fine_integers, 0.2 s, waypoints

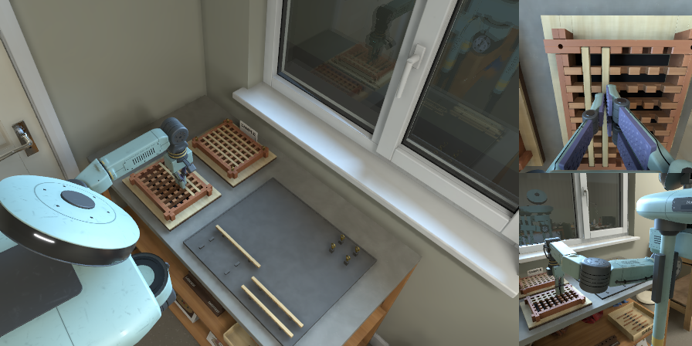R 538 415 60, 0 0 -100, -99 -14 0, 2. Base. Camera 141 -542 1250, 41 52 -75, 81 -58 4
53833,41540,6029,23682,-20625,35,228,0,0,0

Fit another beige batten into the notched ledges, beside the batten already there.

53841,41087,7027,23670,-20619,41,462,13,7,0
